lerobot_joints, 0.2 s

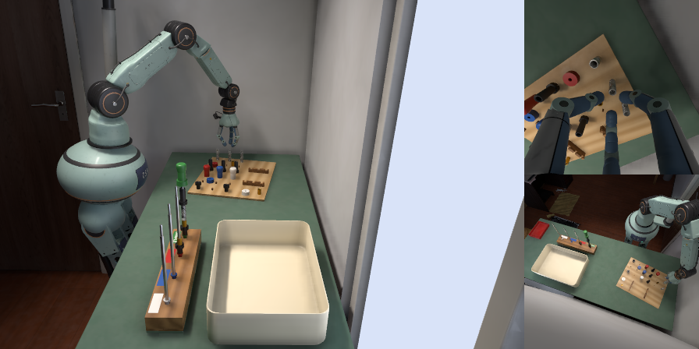R joints -38 45 94 -5 38 22, 426 336 104, 1 -1 -100, 94 34 0, 27, tips 0 -21 147, 19 11 147, -19 11 147. Torso joints 319. Base. Camera 528 -1519 776, 3 91 -41, 100 -2 3
{"j1.pos": -37.9, "j2.pos": 45.4, "j3.pos": 93.7, "j4.pos": -5.1, "j5.pos": 37.6, "j6.pos": 21.8, "grip.pos": 19, "thumb_x.pos": 0.0, "thumb_y.pos": -21.2, "thumb_z.pos": 146.6, "index_x.pos": 18.6, "index_y.pos": 10.7, "index_z.pos": 146.8, "middle_x.pos": -18.9, "middle_y.pos": 10.7, "middle_z.pos": 146.7, "t1.pos": 319.2, "forward.pos": 0.0, "left.pos": 0.0, "turn_left.pos": 0.0}

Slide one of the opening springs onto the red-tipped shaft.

{"j1.pos": -38.0, "j2.pos": 45.7, "j3.pos": 93.3, "j4.pos": -4.8, "j5.pos": 37.3, "j6.pos": 21.7, "grip.pos": 19, "thumb_x.pos": 0.0, "thumb_y.pos": -20.5, "thumb_z.pos": 146.5, "index_x.pos": 18.7, "index_y.pos": 10.7, "index_z.pos": 146.7, "middle_x.pos": -19.5, "middle_y.pos": 11.0, "middle_z.pos": 146.8, "t1.pos": 319.2, "forward.pos": 0.0, "left.pos": 0.0, "turn_left.pos": 0.0}
